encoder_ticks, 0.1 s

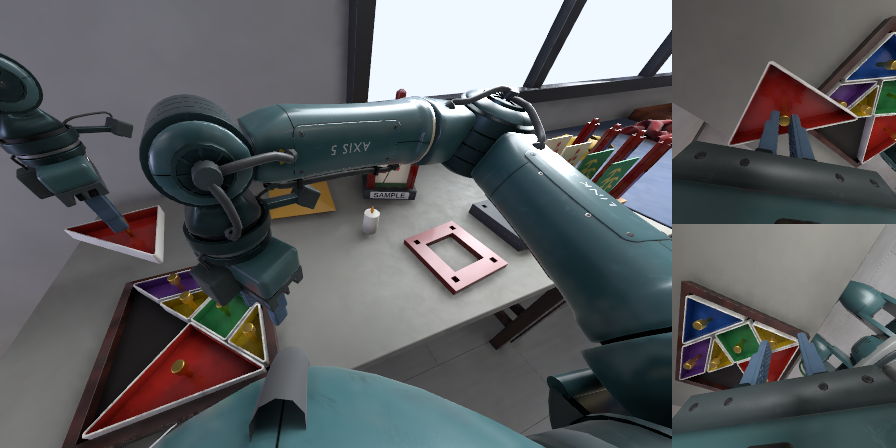R joints 100 5 -80 113 -76 96 -29, 273 52 910, -1 0 -100, -67 -74 1, 38. L joints 116 58 -104 97 104 -95 -15, 465 310 929, 1 -1 -100, -80 -60 -1, 15. Torso joints 250. Base. Head -10 42. Camera 112 -14 1185, 73 -13 -67, -17 -99 0
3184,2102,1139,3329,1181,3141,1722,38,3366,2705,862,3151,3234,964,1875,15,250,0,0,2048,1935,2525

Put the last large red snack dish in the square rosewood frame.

3187,2184,1163,3402,1208,3157,1719,38,3394,2788,882,3344,3259,946,1737,0,250,0,0,2048,1935,2525
